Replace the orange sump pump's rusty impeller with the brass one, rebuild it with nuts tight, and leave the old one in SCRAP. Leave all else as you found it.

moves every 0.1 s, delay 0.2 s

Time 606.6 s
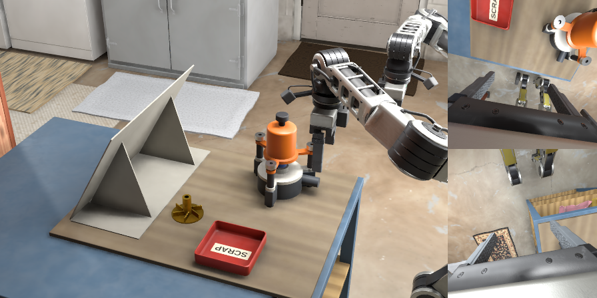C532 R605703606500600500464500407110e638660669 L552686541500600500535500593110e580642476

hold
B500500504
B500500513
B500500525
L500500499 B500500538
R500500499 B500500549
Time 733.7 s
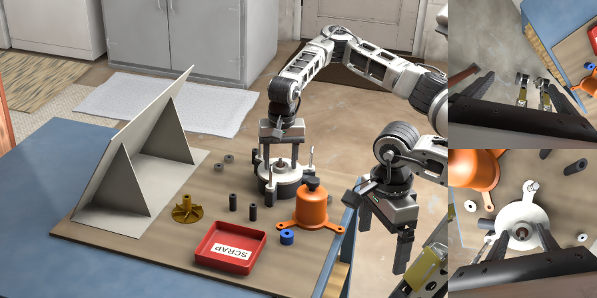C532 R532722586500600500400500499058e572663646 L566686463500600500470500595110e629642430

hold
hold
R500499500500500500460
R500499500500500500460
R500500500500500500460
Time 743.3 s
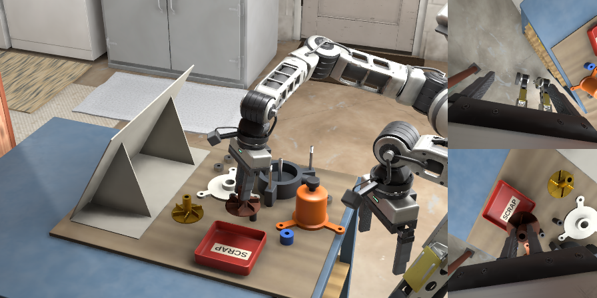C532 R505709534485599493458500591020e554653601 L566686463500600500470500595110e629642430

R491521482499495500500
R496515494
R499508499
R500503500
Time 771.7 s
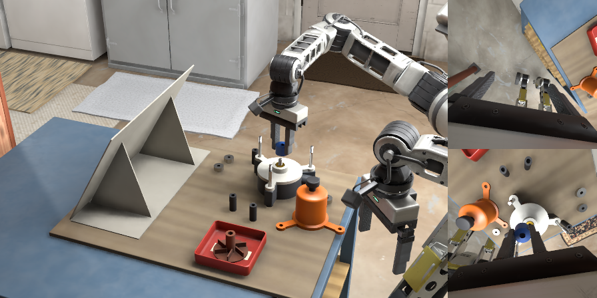C532 R532707582500600500427500568029e570653642 L566686463500600500470500595110e629642430

R499507502500500500500
hold
hold
hold
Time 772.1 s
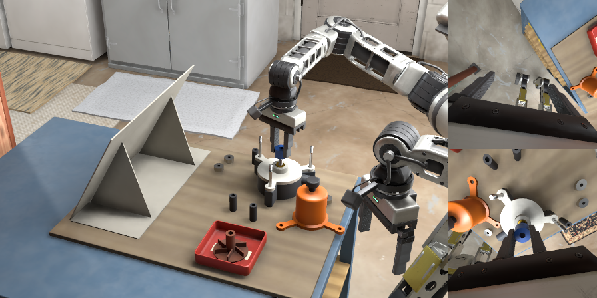C532 R532712586500600500428500570029e573656646 L566686463500600500470500595110e629642430

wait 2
R500503500
R501506499
R501508500
R500508500
R500509500
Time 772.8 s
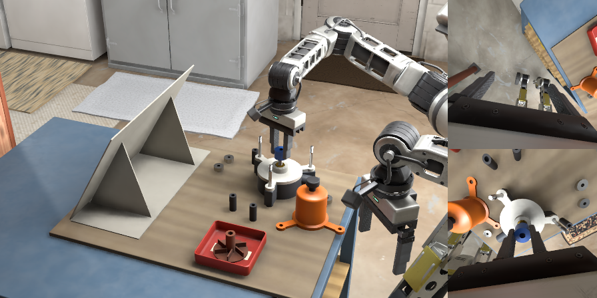C532 R532713586500600500429500570029e573657646 L566686463500600500470500595110e629642430

R500510500
R501508500
R501506500
hold
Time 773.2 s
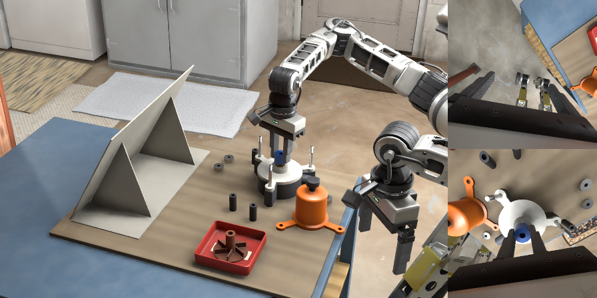C532 R532716586500600500429500570029e573658646 L566686463500600500470500595110e629642430

hold
R501506500
R501510500
R501510500
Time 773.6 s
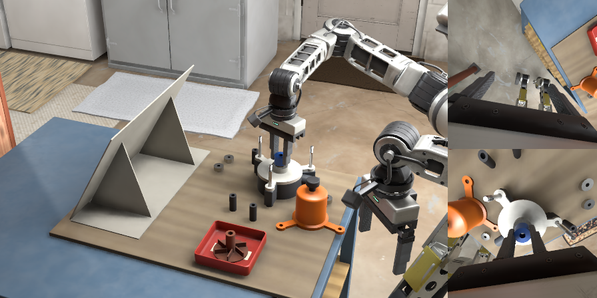C532 R532717586500600500429500570029e572658646 L566686463500600500470500595110e629642430

hold
R501505500
R501503500
R501502500
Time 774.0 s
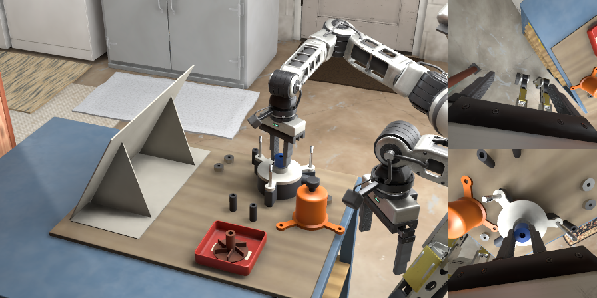C532 R532718586500600500429500570029e572658646 L566686463500600500470500595110e629642430

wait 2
R501502500500500500519
hold
R500501500
hold
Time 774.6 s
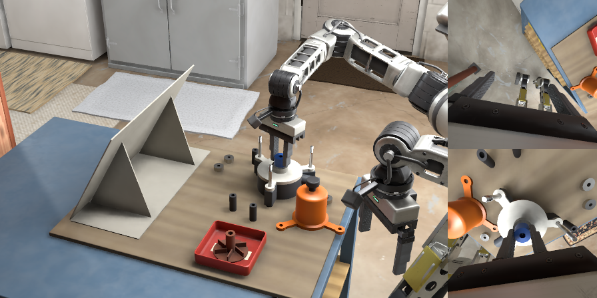C532 R532718586500600500429500570043e572659646 L566686463500600500470500595110e629642430

R500494501
R500485502500499500500
R504481510500496500500
R509483524500491500500
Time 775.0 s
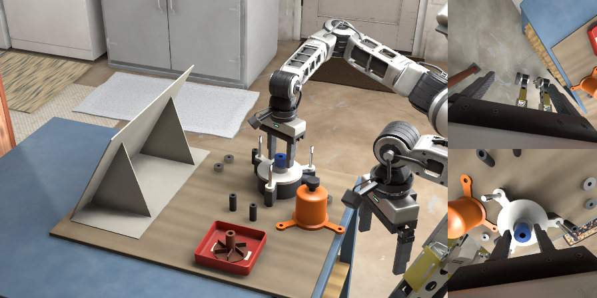C532 R533718586500600500429500570048e573658646 L566686463500600500470500595110e629642430

R509492537500486500500
R504504545500483500500
R491511545500482499500
R476513539500482499500
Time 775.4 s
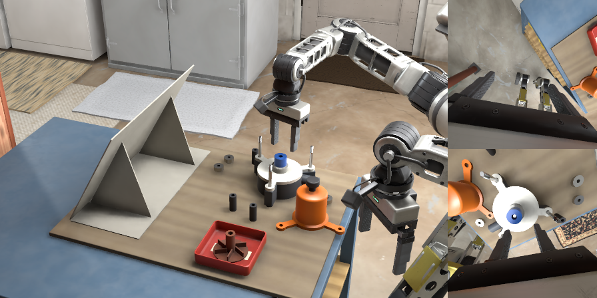C532 R535711596499600500420500560048e579661653 L566686463500600500470500595110e629642430

R465514530501483500500e496499497
R461516520501483500500e486494489
R467517511500487501500e485495488
R482518505500493501500
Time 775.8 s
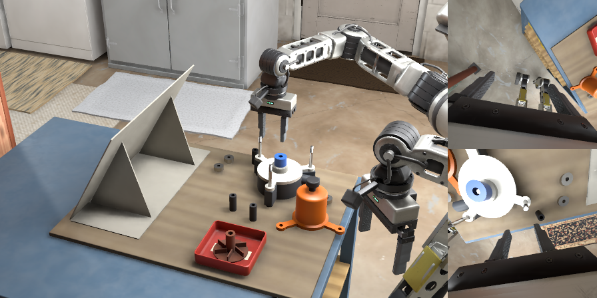C532 R527716613500600500407501537048e584666657 L566686463500600500470500595110e629642430

R493514501
R498508499
hold
hold
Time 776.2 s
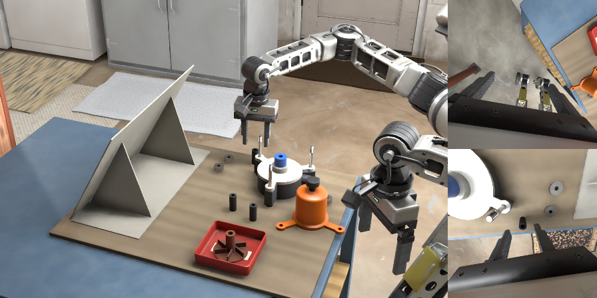C532 R518723617500600500403500525048e580665654 L566686463500600500470500595110e629642430

R500500500
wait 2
R500506500500500500492
R500513500
R500519500
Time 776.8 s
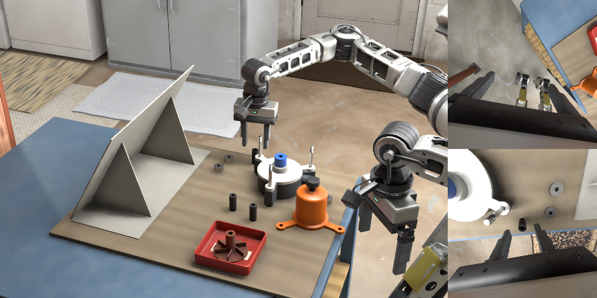C532 R518724616500600500403500525048e579665654 L566686463500600500470500595110e629642430

R500520500
R500514500
R500507499
hold
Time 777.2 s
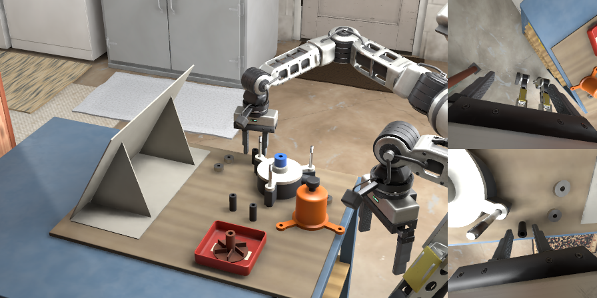C532 R518731616500600500403500525040e579667654 L566686463500600500470500595110e629642430

hold
hold
R500500500500500500460
hold
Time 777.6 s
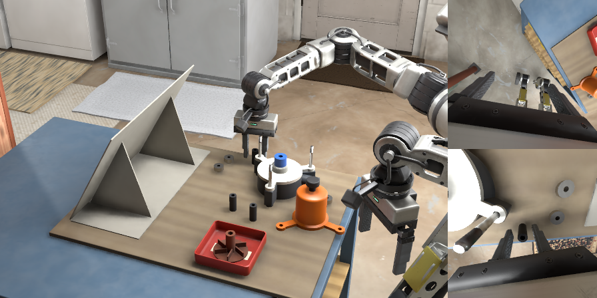C532 R518733616500600500403500525040e579667654 L566686463500600500470500595110e629642430

hold
hold
R500494500
R500483500
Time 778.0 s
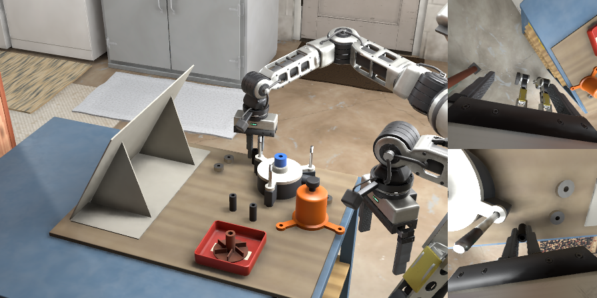C532 R518733616500600500403500525016e579667654 L566686463500600500470500595110e629642430

R500469500
R500456499500501500500
R500449497500503500500e500484497
R501447496500504499500
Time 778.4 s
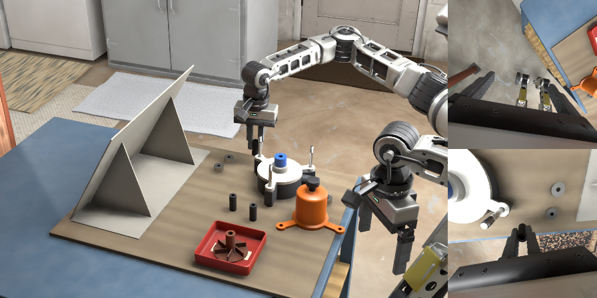C532 R518723616500600500403500525016e579666654 L566686463500600500470500595110e629642430

R501450495500506499500
R501457492500509500500
R502469489501512500500
R503483485501515500500
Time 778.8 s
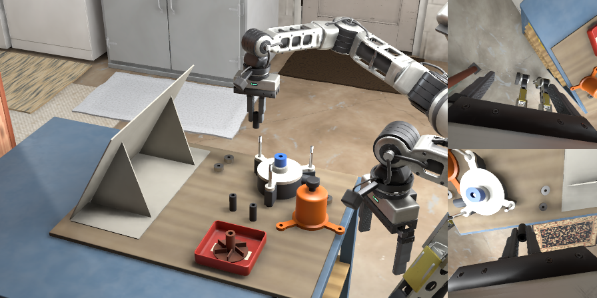C532 R518701614500600499406500533016e579659652 L566686463500600500470500595110e629642430

R503494483500518500500
R503501483500519500500
R503508484500517500500
R503516486499515500500e498500498
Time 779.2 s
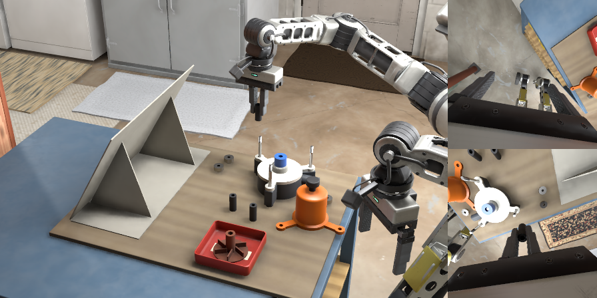C532 R519694608500600500416500555016e577655649 L566686463500600500470500595110e629642430

R502517491499511500500e499500499
R501511496
R500505499
R500503500
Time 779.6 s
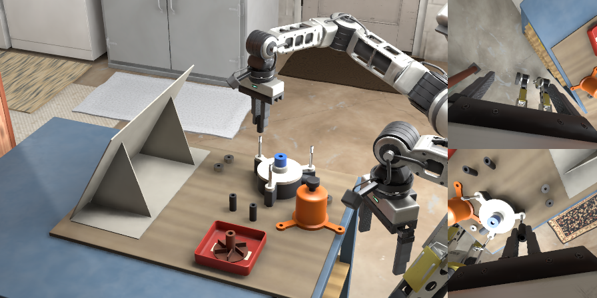C532 R520700602500600500429500570016e576655648 L566686463500600500470500595110e629642430

hold
hold
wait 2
R500503500
R500506500
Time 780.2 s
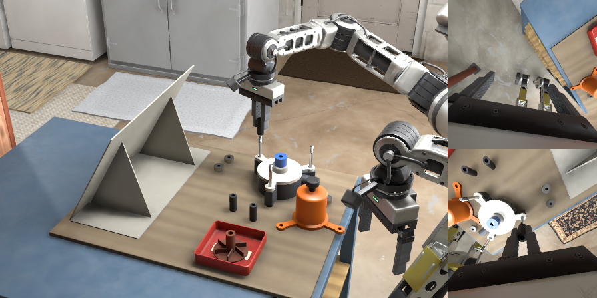C532 R520701602500600500428500570016e576655648 L566686463500600500470500595110e629642430

R500510500
R500512500
R500513500
R500512500
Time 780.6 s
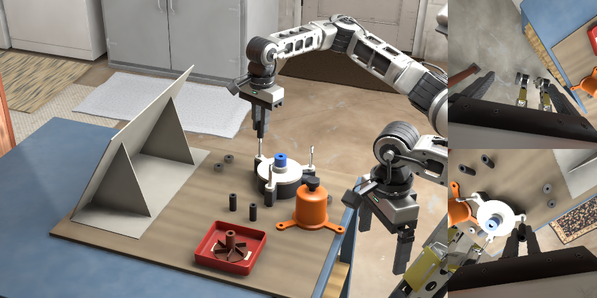C532 R520704602500600500428500570016e576656648 L566686463500600500470500595110e629642430

R500508500
hold
hold
R500502500
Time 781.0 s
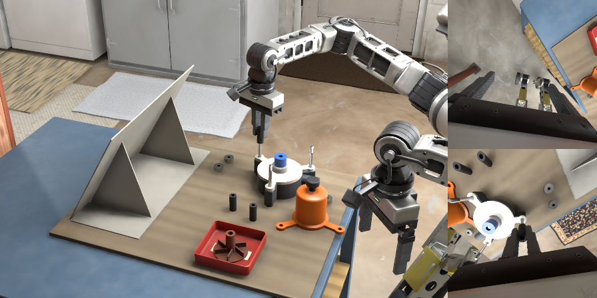C532 R520708602499600500428500570016e576657649 L566686463500600500470500595110e629642430

R500501500
hold
R499500500
R499500499
hold
R501500499
R502500500
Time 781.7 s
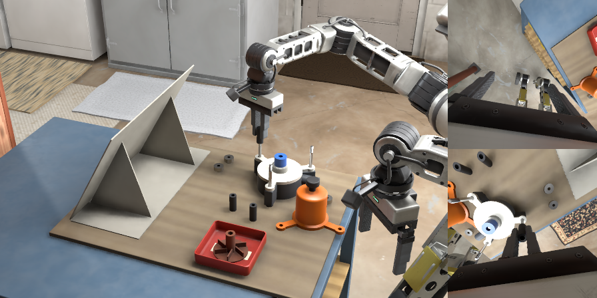C532 R520708602500600500428500570016e575657649 L566686463500600500470500595110e629642430

R501500501
hold
R499501501
R499503500
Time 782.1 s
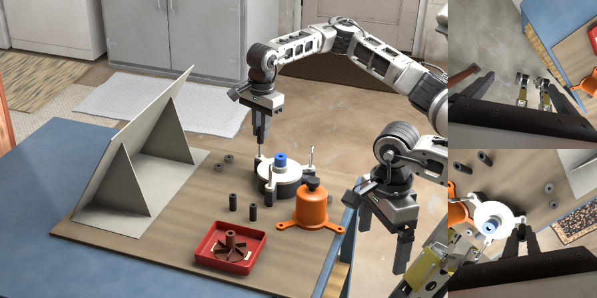C532 R520708602500600500428500570016e576658649 L566686463500600500470500595110e629642430

hold
hold
hold
R500508500
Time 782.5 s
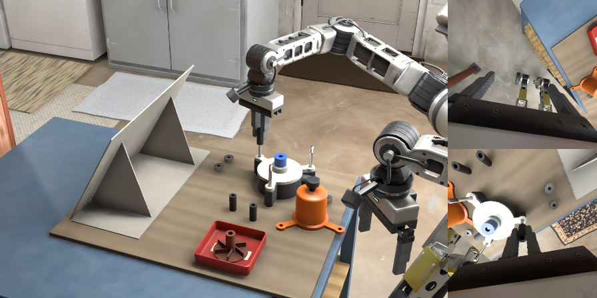C532 R520709602500600500428500570016e575658649 L566686463500600500470500595110e629642430

R500516500
R500520500
R500520500
R500515500
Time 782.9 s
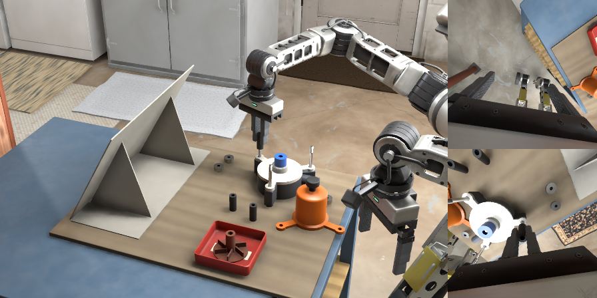C532 R520713602500600500428500570016e575659649 L566686463500600500470500595110e629642430

R500509500
R500504500
hold
hold
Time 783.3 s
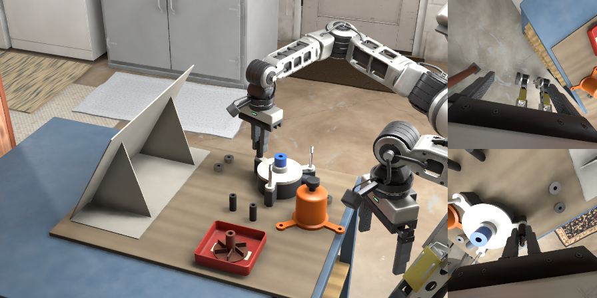C532 R520719602500600500428500570016e575661649 L566686463500600500470500595110e629642430

R500501500500500500524
hold
hold
hold
R500495499
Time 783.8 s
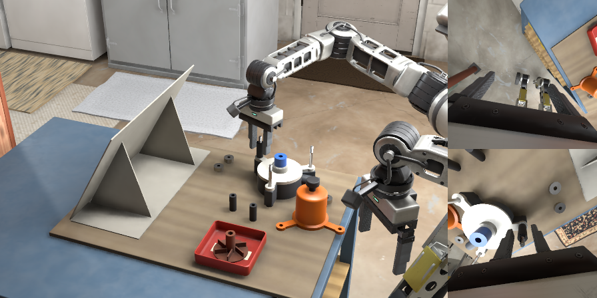C532 R520719602500600500428500570040e575661649 L566686463500600500470500595110e629642430

R499486497
R494482488
R488486474e483485477
R483495462
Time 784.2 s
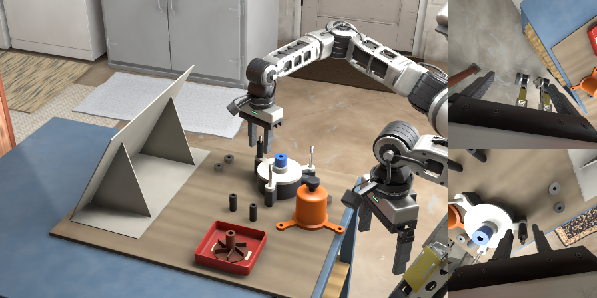C532 R520716602500600500428500570040e575660649 L566686463500600500470500595110e629642430

R480503456
R479508454
R478509453
R479511455500500500500
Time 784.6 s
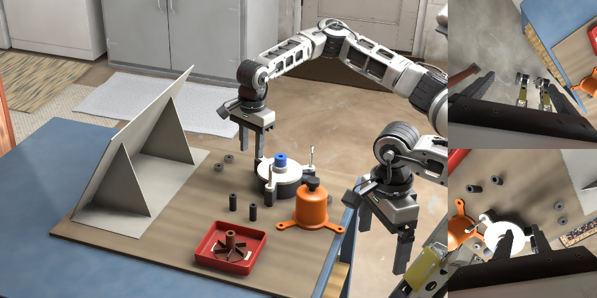C532 R513714587500600500428500570040e566655636 L566686463500600500470500595110e629642430

R482514459
R486517470
R492516484
R497512495
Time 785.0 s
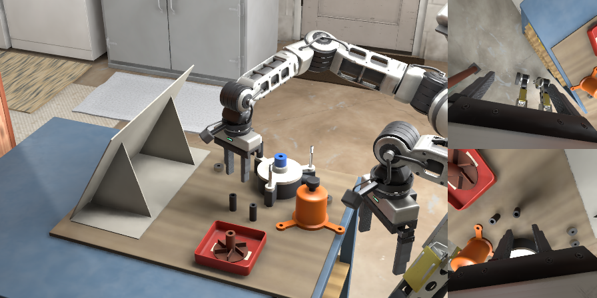C532 R504718567501600500428500570040e556657617 L566686463500600500470500595110e629642430

R500507500
hold
R500501500
hold
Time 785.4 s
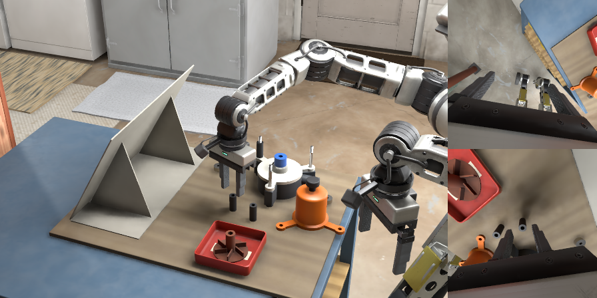C532 R502724563500600500428500570040e554660612 L566686463500600500470500595110e629642430

hold
hold
R500506501
R500513501
R500519501
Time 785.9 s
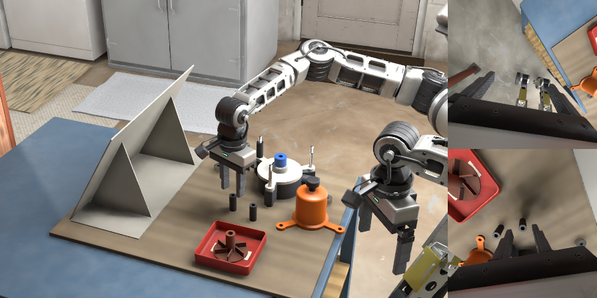C532 R502724563500600500428500570040e554660612 L566686463500600500470500595110e629642430

R500519500
R500514500
R500507500
R500503500
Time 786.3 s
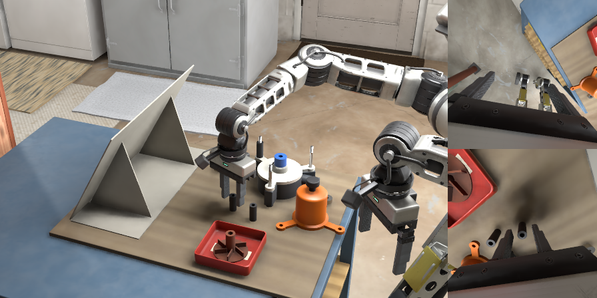C532 R502732563500600500428500570040e553663612 L566686463500600500470500595110e629642430

hold
hold
hold
R500500500500500500460
hold
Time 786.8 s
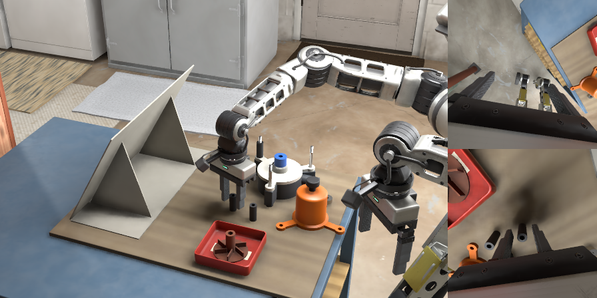C532 R502733563500600500428500570040e553664612 L566686463500600500470500595110e629642430

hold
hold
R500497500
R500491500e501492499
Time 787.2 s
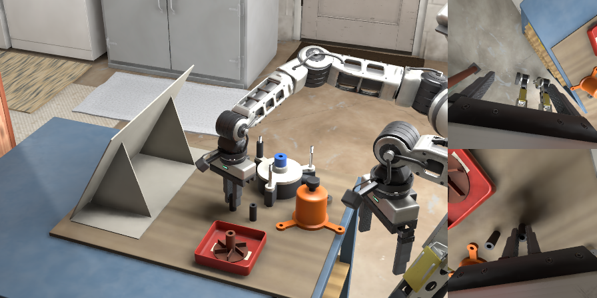C532 R502733563500600500428500570016e553664612 L566686463500600500470500595110e629642430

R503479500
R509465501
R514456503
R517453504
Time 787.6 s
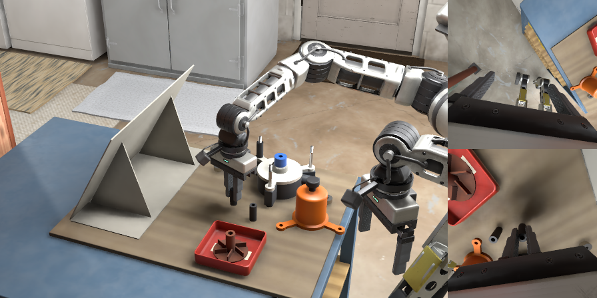C532 R503727563500600500428500570016e553661613 L566686463500600500470500595110e629642430

R518452504
R518452503
R521459504
R527470506
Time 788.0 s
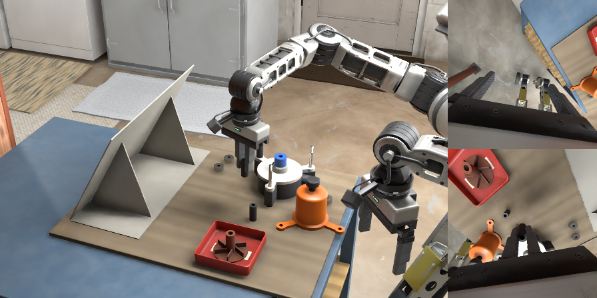C532 R510706565500600500428500570016e558652619 L566686463500600500470500595110e629642430

R529488506e512491518
R526509506e509498517
R517518504
R507513501
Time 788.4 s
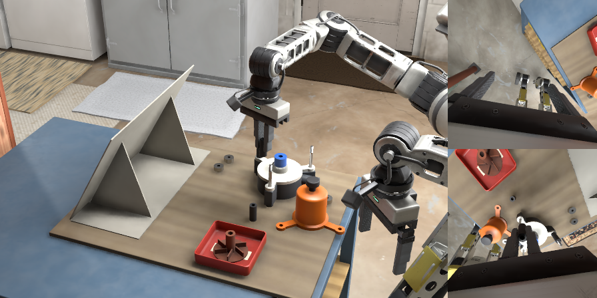C532 R521696567499600500428500570016e563646625 L566686463500600500470500595110e629642430

R502506500
R500502500
hold
hold
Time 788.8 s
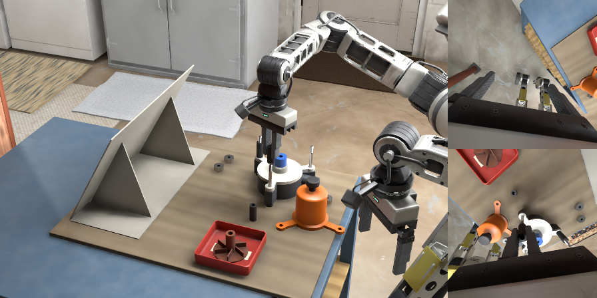C532 R525701568500600500428500570016e564647628 L566686463500600500470500595110e629642430

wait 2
R500503499
R500505499
R500506500
R500507500
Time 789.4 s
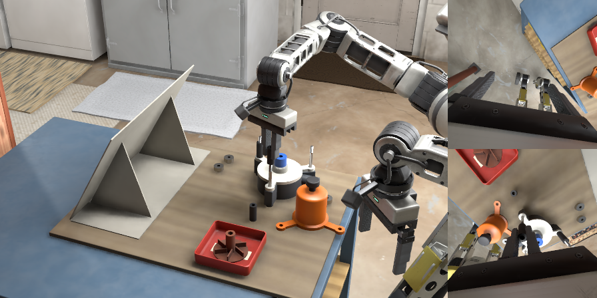C532 R525702568500600500428500570016e564647628 L566686463500600500470500595110e629642430

R500510500
R500512500
R500511500
R500509501
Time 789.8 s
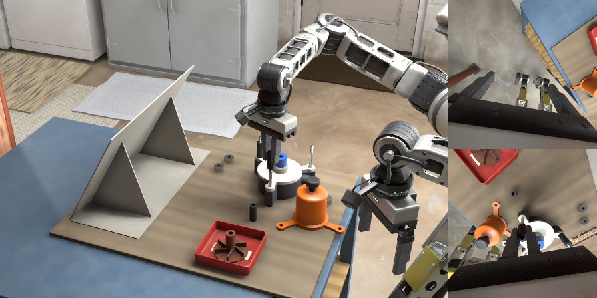C532 R525706568500600500428500570016e563649628 L566686463500600500470500595110e629642430

R500505501
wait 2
R500503500
R500501500
hold
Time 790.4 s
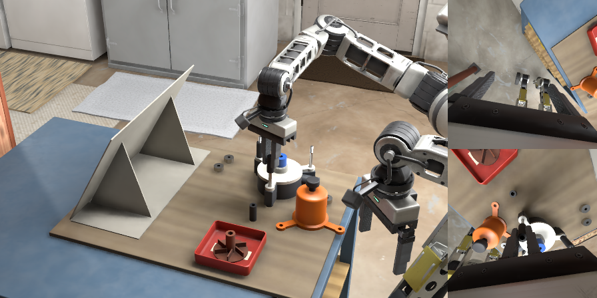C532 R525708568500600500428500570016e563650629 L566686463500600500470500595110e629642430

R501501501
hold
R500501501
R499500500
hold
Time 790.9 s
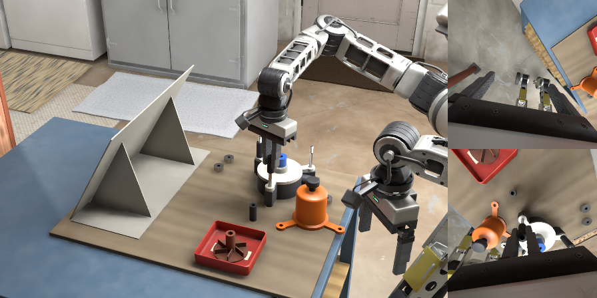C532 R525708568500600500428500570016e563650629 L566686463500600500470500595110e629642430

R499500499
R500500499
R501501499
R500502500
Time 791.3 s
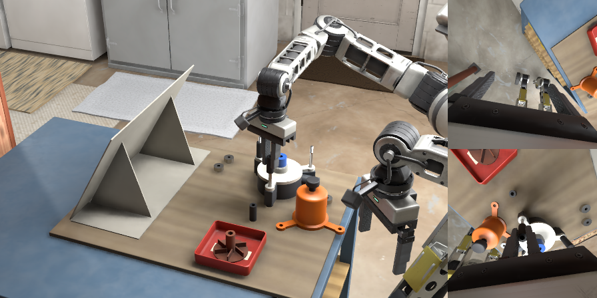C532 R524708568500600500428500570016e563650629 L566686463500600500470500595110e629642430

hold
hold
hold
R500509500
R500517500
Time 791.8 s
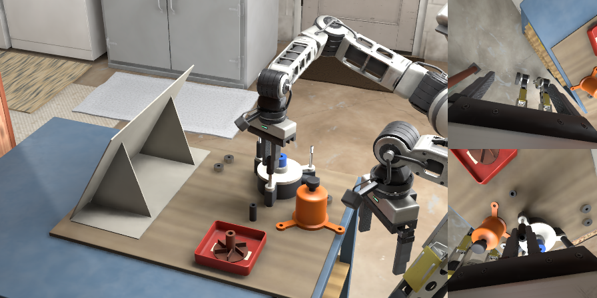C532 R525709568500600500428500570016e563650629 L566686463500600500470500595110e629642430

R500521500
R500520500
R500515500
R500509500
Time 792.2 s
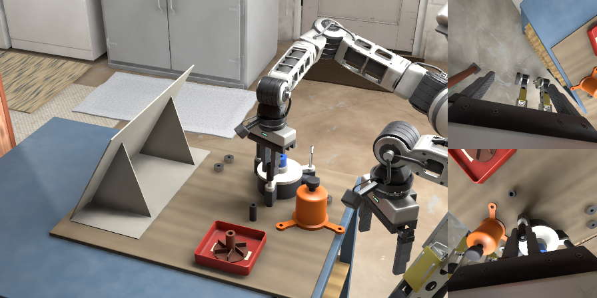C532 R524715568500600500428500570016e562652629 L566686463500600500470500595110e629642430

hold
hold
hold
R501502500500500500524
